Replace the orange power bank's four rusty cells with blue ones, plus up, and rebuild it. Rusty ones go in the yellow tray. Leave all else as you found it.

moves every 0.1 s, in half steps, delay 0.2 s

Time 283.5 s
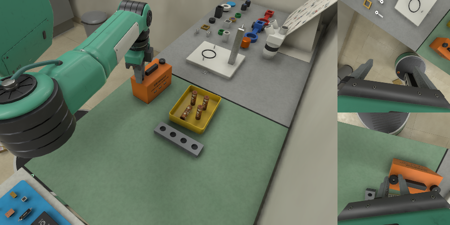C550 R480620387500600500530500595024e451559298 L493572481500600500481500402110e436548548

R498498499498616499500
R498498499498618499500
R498498499500616500500
R498498499500616500500
R498498499498616499500
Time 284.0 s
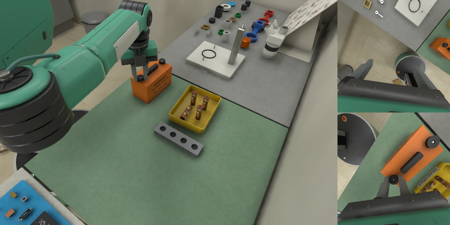C550 R480620387500600500599500515024e451556299 L493572481500600500481500402110e436548548

R498498499498618499500
R498498499498616499500e499486502
R498498499498616499500
R498498499498616499500
R498498499499616497500
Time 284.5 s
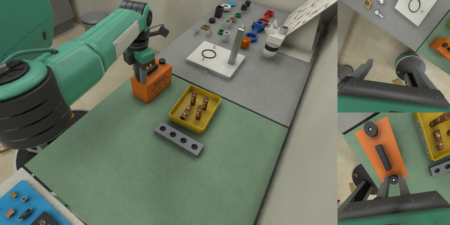C550 R480620387499600500557500418024e451554299 L493572481500600500481500402110e436548548

R498498499499616497500
R498498499500618500500e499488502
R498498499500616500500
R498498499498616499500
R498498499498616499500
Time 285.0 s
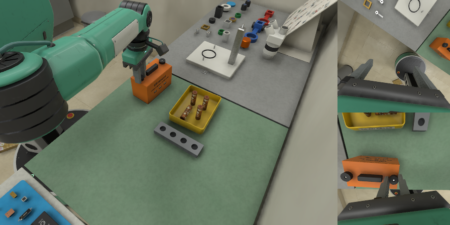C550 R480620387500600500452500412024e451551299 L493572481500600500481500402110e436548548

R498498499500608500506e499484506
R498498499500568500500
R498498499500524500500
hold
R497498497500492500500
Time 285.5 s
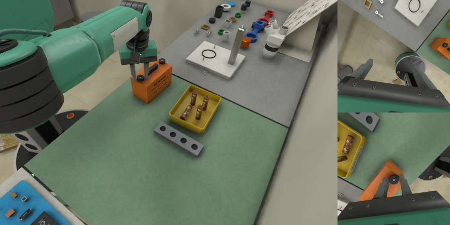C550 R480620387500600500402500479030e450547300 L493572481500600500481500402110e436548548

R497498497500450500500
R498500499500406500500
R498500499500386500500
R496498498502384501500
R496498498503384499500
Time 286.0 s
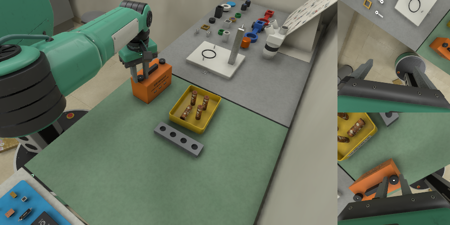C550 R480620387500600500417500445030e451549300 L493572481500600500481500402110e436548548

R499498497501384498500e501510498
R499498497500384500500
R498498499502384501500
R498500499502384501500
R496498498501384498500e502508501
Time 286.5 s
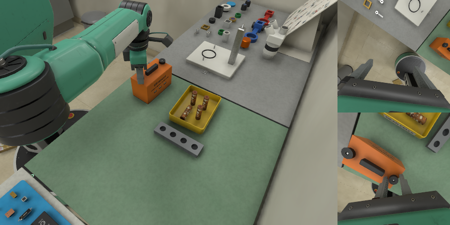C550 R480620387500600500523500403030e451552299 L493572481500600500481500402110e436548548

R498498499501386498500
R498498499502384501500
R498500499502382501500
R499498497502382501500
R497498497500384500500e501502503
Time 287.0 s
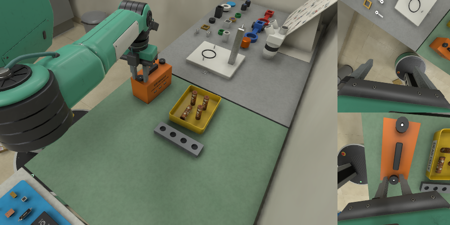C550 R480620387500600500598500478030e451556299 L493572481500600500481500402110e436548548

R496498498501384498500
R497498501502386501500
R498498499502384501500
R499500497500384500500
R499498497501384498500
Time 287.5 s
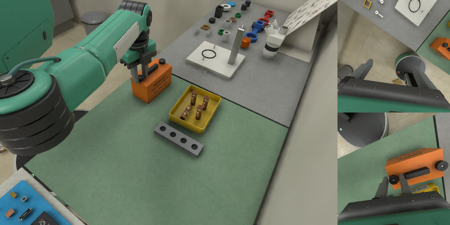C550 R480620387500600500563500578030e451558298 L493572481500600500481500402110e436548548

R498498499502384501500e501502503
R496498498500386500500
R496498498500384500500
R498498499500392500497
R498498499502434501500
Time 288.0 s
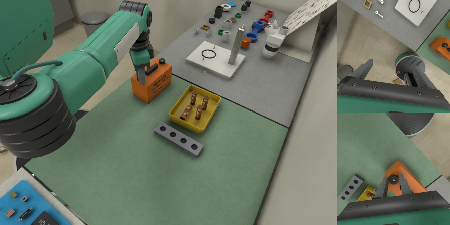C550 R480620387500600500458500591030e451559298 L493572481500600500481500402110e436549548

R498498499500476500497
hold
R498500499501500498497
hold
hold
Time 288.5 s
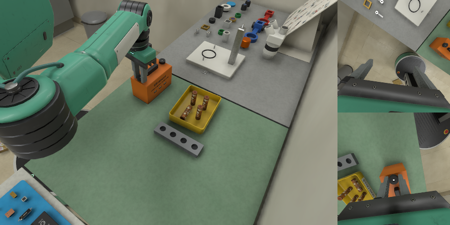C550 R480620387500600500425500566024e452561298 L493572481500600500481500402110e436549548

hold
R496500498500550500500
R496500498500600500500
R496500498500614500500e501494503
R496500498500616500500
R496500498499618502500
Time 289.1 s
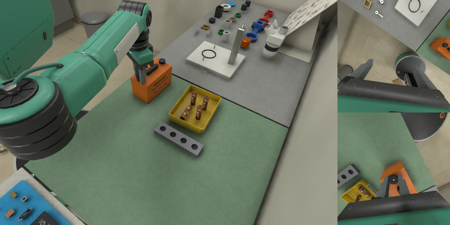C550 R480620387500600500454500589024e451561298 L493572481500600500481500402110e436549548

R498500499499616502500e501494503
R498500499498616499500
R498500499498616499500
R498498499500616500500
R498498499500616500500e499488502
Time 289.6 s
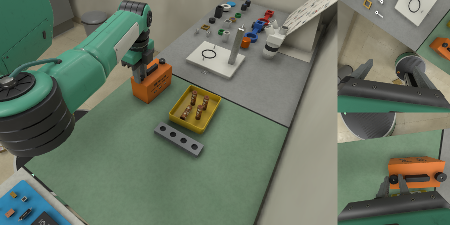C550 R480620387500600500560500580024e451558298 L493572481500600500481500402110e436548549

R498498499498616499500
R498498499498616499500
R498498499500616500500
R498498499500618500500
R498498499500616500500
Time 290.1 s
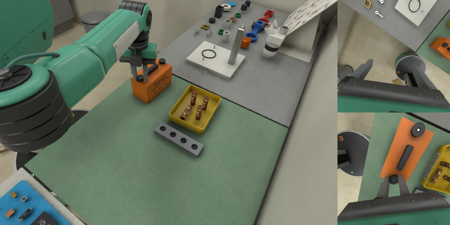C550 R480620387500600500598500482024e451556299 L493572481500600500481500402110e436548548

R498498499498616499500
R498498499498616499500e500484504
R498498499500618500500
R498498499498618499500
R499498497498616499500
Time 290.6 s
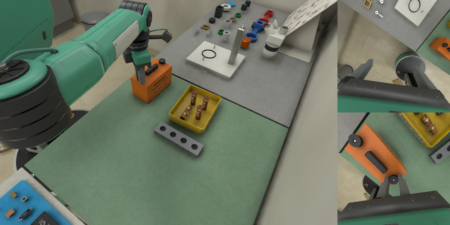C550 R480620387500600500528500404024e451553299 L493572481500600500481500402110e436548548

R499498497498616499500
R499498497498618499500e499482506
R498498499498616499500
R498498499498608499510
R498498499500568500505
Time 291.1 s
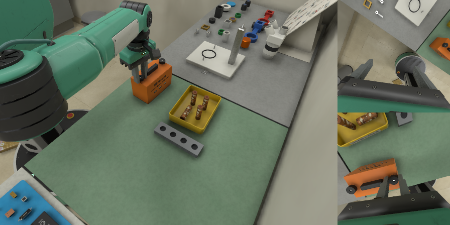C550 R480620387500600500426500433025e451549300 L493572481500600500481500402110e436548548

R498498499500522500500
R496498498500504500500
hold
hold
hold
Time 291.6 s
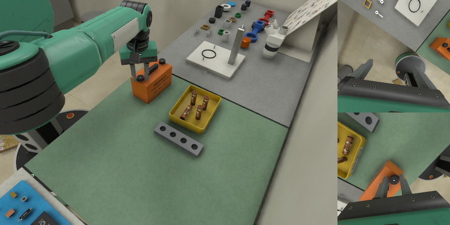C550 R480620387500600500402500479030e451547300 L493572481500600500481500402110e436548548

R498480499
R496456498500500500530
R493434497
R483420493
R467418486
R454424480
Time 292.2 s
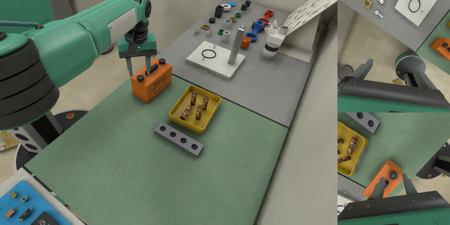C550 R480614387500600500402500479046e449543299 L493572481500600500481500402110e436548548

R446432479
R446440479
R455454483
R469468486
R484484491
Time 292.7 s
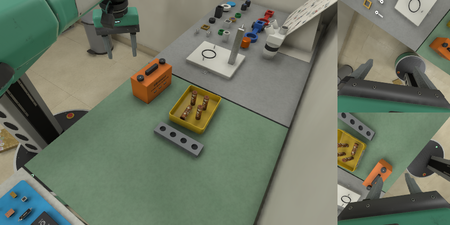C550 R469594383500600500402500479060e442532292 L493572481500600500481500402110e436548548

R494494498
hold
hold
hold
hold
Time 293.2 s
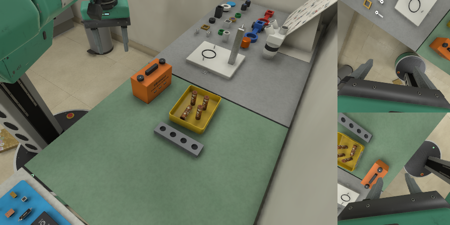C550 R464588381500600500402500479060e440530290 L493572481500600500481500402110e436548548

hold
hold
hold
hold
hold
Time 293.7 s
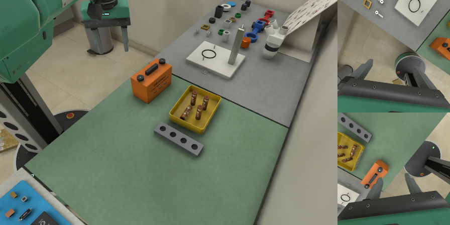C550 R464588381500600500402500479060e440530291 L493572481500600500481500402110e436548548

hold
hold
hold
hold
hold
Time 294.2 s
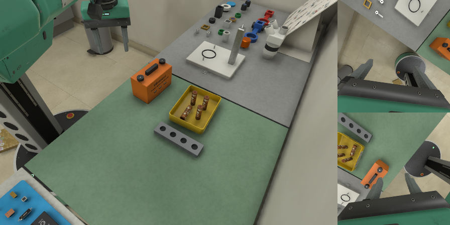C550 R464588381500600500402500479060e440530291 L493572481500600500481500402110e436548548

done
